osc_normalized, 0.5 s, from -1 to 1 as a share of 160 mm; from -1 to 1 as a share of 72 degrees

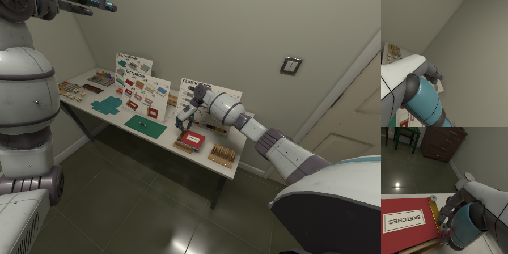R 705 -243 79, 0 0 -100, 3 100 0, 14, tips 18 40 153, 35 75 154, 9 74 153. L 716 18 692, 47 -83 -30, -86 -51 4, 119, tips 21 14 152, 30 -130 154, 6 -130 154. Base. Head -22 46. Camera 102 -31 749, 64 -26 -72, -38 -93 0

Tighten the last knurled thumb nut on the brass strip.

[0.011, 0.003, -0.003, -0.002, 0.004, 0.639, 0.61, 0.020, -0.013, 0.001, -0.008, 0.005, -0.001, 0.000, 0.012, 0.004, 0.000, 0.000, 0.000, 0.000, 0.000, 0.000, -1.00, 0.000, 0.000, 0.000, 0.000, 0.000, 0.000, 0.000, 0.000, 0.000, 0.000, 0.000, 0.000, 0.000, 0.000]
